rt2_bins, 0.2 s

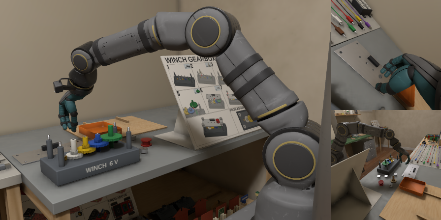R 606 175 80, -1 0 -100, 100 0 -1, 24, tips 12 21 104, 20 57 105, 6 57 105. Base. Camera -160 508 290, 73 -65 -20, -67 -75 -1

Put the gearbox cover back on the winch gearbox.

0 153 138 114 127 128 129 179 128 128 128 128 128 128 128 128 128 128 128 128
